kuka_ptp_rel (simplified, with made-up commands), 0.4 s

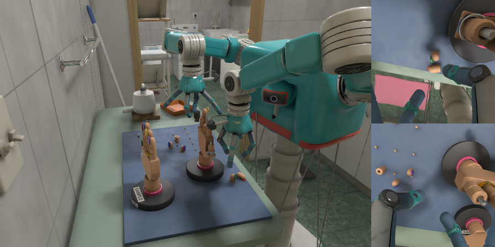R joints 99 36 -71 98 101 -93 40, 413 -46 196, 0 0 -100, 72 70 0, 30, tips 0 -21 123, 96 0 108, 0 22 123, -96 0 109. L joints 112 51 -103 124 -76 63 44, 353 131 120, 0 1 -100, 72 -69 -1, 35, tips 0 24 123, 96 0 109, 0 -24 123, -92 0 113. Torso joints 391. Base. Camera 767 699 526, -37 -83 -41, -91 41 -1

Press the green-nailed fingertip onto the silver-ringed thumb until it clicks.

R: PTP_REL {A1 -6.05, A2 3.22, A3 -1.29, A4 4.33, A5 -4.87, A6 2.52, A7 -16.84}
R: GRIP(29.3)
L: PTP_REL {A1 -3.86, A2 -3.36, A3 -2.39, A4 -0.77, A5 -5.97, A6 -2.90, A7 3.24}
L: GRIP(34.8)
